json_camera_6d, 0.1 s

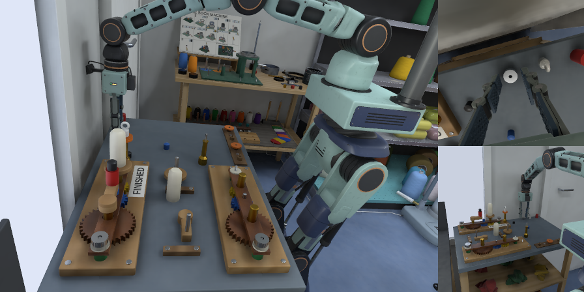R -310 -55 901, -15 88 46, -13 -48 87, 39. Base. Camera 447, 15 -88 -46
{"arm": {"position": [-0.310, -0.055, 0.901], "rotation": [-0.980, -0.065, -0.187, -0.134, -0.477, 0.868], "gripper": 0.039}, "base": [0.000, 0.000, 0.000]}

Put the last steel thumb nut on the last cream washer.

{"arm": {"position": [-0.312, -0.046, 0.905], "rotation": [-0.980, -0.066, -0.188, -0.134, -0.477, 0.868], "gripper": 0.039}, "base": [0.000, 0.000, 0.000]}
